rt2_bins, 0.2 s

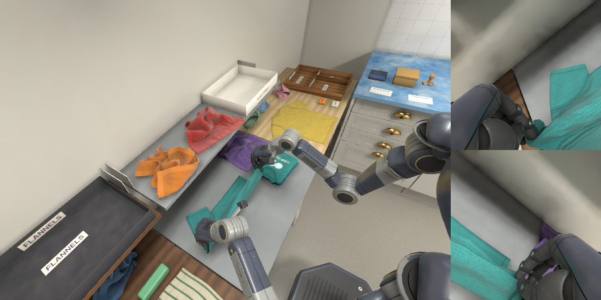R 582 -167 179, 0 0 -100, 100 0 0, 0, tips 17 49 120, 23 59 126, 5 55 124, -12 50 122, -28 52 109. L 583 214 179, 0 0 -100, -100 0 0, 0, tips 13 -66 113, 20 -45 122, 4 -49 122, -13 -49 122, -28 -51 109. Base. Camera 299 446 978, 43 -56 -71, -84 -54 -8

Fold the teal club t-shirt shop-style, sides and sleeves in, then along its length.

0 128 128 128 128 127 128 255 128 128 128 128 128 128 128 128 128 128 128 128 128 128 128 128 128 128 128 128 128 255 128 128 128 128 128 128 128 128 128 128 128 128 128 128 128 128 128 128
